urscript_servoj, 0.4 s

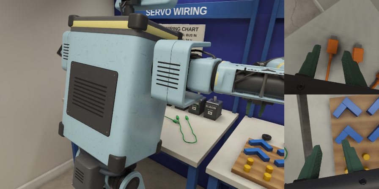R joints 100 87 -91 125 79 -72 32, 394 -405 222, 30 5 -95, 14 -99 -1, 36. L joints 93 78 -119 70 76 -72 132, 284 733 54, -33 38 -87, 75 66 0, 39. Torso joints 497. Base. Camera -494 -508 566, 73 60 -34, 64 -77 2
servoj([1.7390, 1.5099, -1.5830, 2.1800, 1.3720, -1.2499, 0.5648]) # right
rq_move(171) # right
servoj([1.6227, 1.3644, -2.0706, 1.2167, 1.3178, -1.2501, 2.2995]) # left
rq_move(165) # left
set_torso([0.497])
set_base([0.000, 0.000, 0.0000])

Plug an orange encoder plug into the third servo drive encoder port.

servoj([1.5487, 1.3138, -2.0737, 1.1223, 1.3751, -1.1860, 2.2929]) # left
set_base([0.000, 0.000, -0.0001])
